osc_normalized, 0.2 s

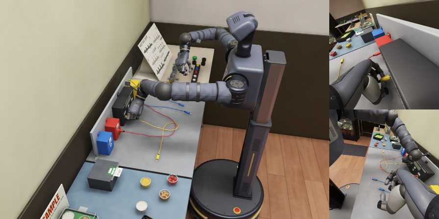R 336 -158 1050, -38 15 -91, 37 93 0, 14, tips 17 26 107, 17 68 107, 6 44 74, -10 40 66, -21 39 60. L 633 153 893, 35 0 -94, 0 -100 0, 1, tips 16 -36 105, 19 -57 107, 7 -46 62, -11 -44 56, -23 -42 51. Base. Camera 145 1410 1985, 17 -77 -61, -98 -21 0

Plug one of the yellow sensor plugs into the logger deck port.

[0.000, 0.000, 0.000, 0.000, 0.000, 0.000, 0.70, 0.000, 0.000, 0.000, 0.000, 0.000, 0.000, 0.000, 0.000, 0.000, 0.000, 0.000, 0.000, 0.000, 0.000, 0.000, 0.021, -0.001, 0.001, 0.000, 0.000, 0.000, 1.00, -0.008, -0.002, -0.008, 0.000, 0.000, 0.000, 0.000, 0.000, 0.000, 0.000, 0.000, 0.000, 0.000, 0.000, 0.000, 0.000, 0.000, 0.000]
